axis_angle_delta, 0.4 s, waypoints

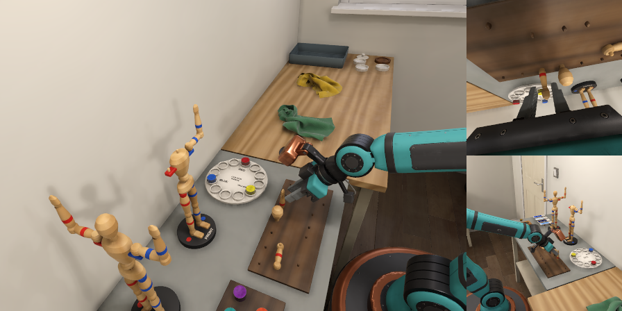R 478 13 77, 63 9 -78, -14 99 0, 28. Camera 324 562 679, 41 -66 -63, -88 -48 -7

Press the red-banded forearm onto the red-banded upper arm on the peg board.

position: 2.6 0.3 -3.2; rotation: 0.09 -0.08 -0.99 0.7
